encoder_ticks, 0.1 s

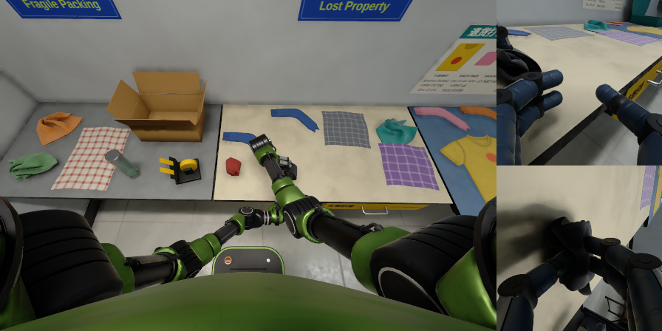R joints -20 20 61 -14 -87 114, 543 -192 850, -3 -82 -58, -2 -58 82, 5, tips 0 -10 146, 12 11 148, -12 13 148. L joints -46 0 56 117 -51 -40, 384 -207 849, 65 -75 -9, -75 -66 0, 32, tips 0 25 145, 12 -24 146, -12 -24 147. Torso joints 725. Base. Head 0 62. Camera 98 0 1712, 47 0 -88, 0 -100 0
1818,2274,2746,1892,1062,3340,5,0,-10,146,12,11,148,-12,13,148,1529,2049,2681,3383,1473,1597,32,0,25,145,12,-24,146,-12,-24,147,725,0,0,2048,2048,2754

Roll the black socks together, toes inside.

1825,2266,2765,1910,1060,3330,0,0,-1,142,12,4,145,-12,5,144,1529,2049,2681,3383,1473,1597,32,0,26,145,12,-24,147,-12,-24,146,725,0,0,2048,2050,2754
